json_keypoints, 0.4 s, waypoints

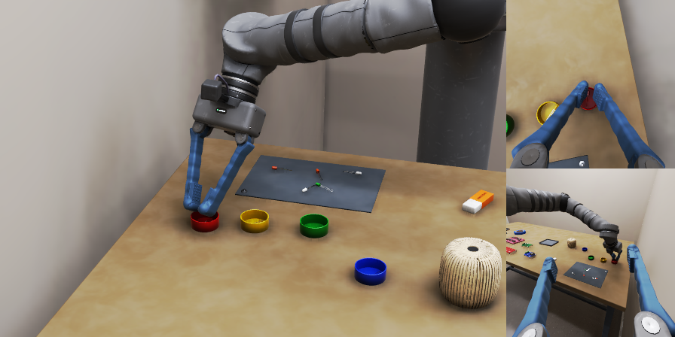R 383 -20 1138, 12 99 -7, 97 -11 20, 124. L 613 386 890, 42 39 -82, 69 -72 0, 10. Camera 791 1446 1487, -21 -87 -45, -97 24 -1
{"right": {"points": [368.4, -138.3, 1146.7, 313.1, -11.8, 1123.9, 453.4, -27.3, 1152.7]}, "left": {"points": [562.7, 338.9, 988.1, 622.9, 375.2, 889.7, 602.2, 396.9, 889.6]}}

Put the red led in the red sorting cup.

{"right": {"points": [368.3, -138.4, 1146.7, 313.1, -11.8, 1124.0, 453.3, -27.4, 1152.7]}, "left": {"points": [541.0, 319.2, 1060.4, 614.9, 340.9, 961.9, 566.6, 391.5, 961.7]}}
